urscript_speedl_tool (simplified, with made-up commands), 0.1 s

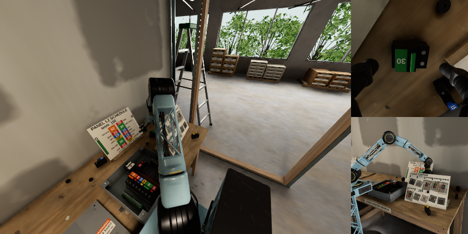R -220 741 881, -7 100 -1, -97 -7 -23, 101, tips 0 -63 176, 30 120 161, 0 61 178, -30 120 161. Base. Camera 836, 0 56 83, 100 0 0

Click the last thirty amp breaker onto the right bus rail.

speedl(in_tool([-0.001, -0.002, 0.101, -0.02, 0.07, 0.08]), a=5)
rq_move(100)
set_thumb([0.000, 0.000, 0.000])
set_index([0.000, 0.000, 0.000])
set_middle([0.000, -0.011, 0.000])
set_ring([0.000, 0.000, 0.000])
set_base([0.000, 0.000, 0.00])
